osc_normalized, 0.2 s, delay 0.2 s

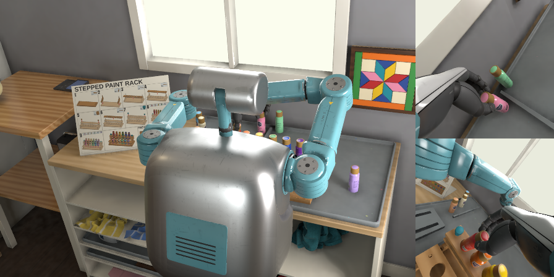R 456 110 213, 1 17 -98, 94 34 6, 21, tips 15 29 124, 24 64 125, 6 66 125. L 752 123 101, -1 0 -100, -94 35 1, 25, tips 15 -27 125, 24 -68 125, 6 -67 125. Base. Camera -887 -479 1082, 75 40 -53, 41 -91 -10

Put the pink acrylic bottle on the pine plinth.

[-0.001, 0.037, -0.057, -0.081, 0.002, 0.000, 0.87, 0.000, 0.000, 0.000, 0.000, 0.000, 0.000, 0.000, 0.000, 0.000, 0.000, 0.000, 0.004, 0.000, 0.000, 0.000, 0.55, 0.000, 0.000, 0.000, 0.000, 0.020, 0.000, -0.006, 0.003, -0.004, 0.000, 0.000, 0.000]
